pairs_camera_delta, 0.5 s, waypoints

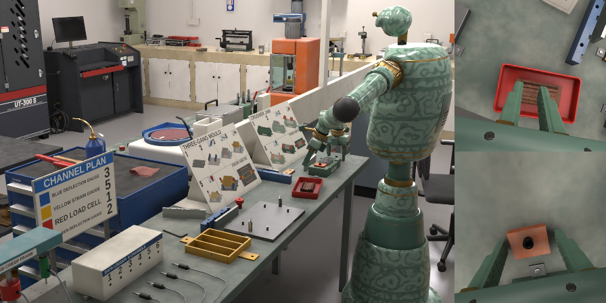R 554 32 2777, 0 96 29, 87 14 -47, 66. L 333 45 2314, -38 84 39, 32 -28 91, 21. Base. Camera 1669, -1 -96 -29

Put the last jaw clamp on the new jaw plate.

R: position x=+0 y=-1 z=+0 rotation rx=+0.5 ry=+0.0 rz=+0.0 grip=-26 | L: position x=+0 y=+0 z=+0 | base forward=+0 left=+0 turn_left=+0.0
